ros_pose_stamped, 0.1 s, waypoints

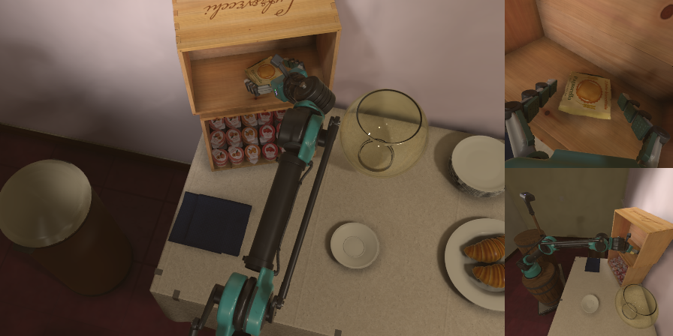R 658 846 1129, -21 79 -57, 97 26 0, 112. Camera 391 -40 2408, 10 44 -89, 95 -29 -3
pose: {position: {x: 0.6583, y: 0.8457, z: 1.1285}, orientation: {x: -0.541, y: -0.703, z: -0.281, w: 0.366}}
gripper: {position: 0.1124}

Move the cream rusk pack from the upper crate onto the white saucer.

pose: {position: {x: 0.6578, y: 0.8455, z: 1.1287}, orientation: {x: -0.541, y: -0.701, z: -0.283, w: 0.369}}
gripper: {position: 0.0813}
